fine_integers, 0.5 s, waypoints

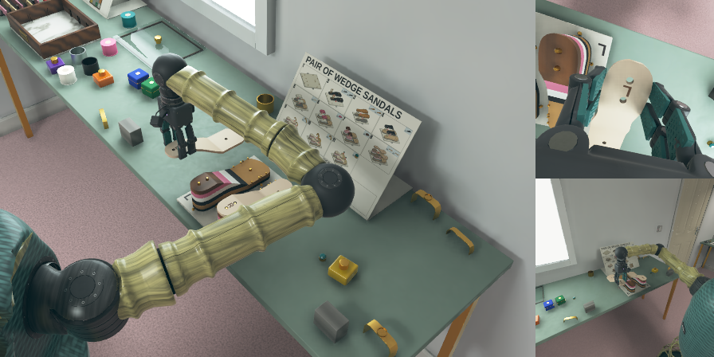R 616 -275 148, 0 1 -100, 70 71 1, 57. Base. Camera -500 -602 1138, 71 6 -70, 8 -100 0
61639,-27548,14794,-11886,-29037,-185,5691,0,0,0

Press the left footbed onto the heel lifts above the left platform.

54790,-35250,13346,-11749,-28945,-58,4610,-2,0,-3
